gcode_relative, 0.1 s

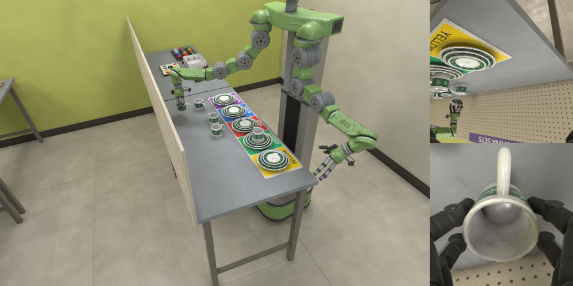R 562 -488 914, 0 2 -100, 38 92 2, 53, tips 19 -35 146, 18 34 146, -18 33 146, -18 -34 146. L 259 540 974, 41 -53 -74, 79 61 0, 126, tips 19 101 127, 18 -102 129, -18 -102 128, -18 102 129. Base. Camera 1136 1214 1919, -34 -71 -61, -87 48 -7

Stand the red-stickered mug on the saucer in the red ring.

T1 G91 G1 X-12.6 Y9.6 Z8.8 A2.7 B0.2 C4.7 S37.8
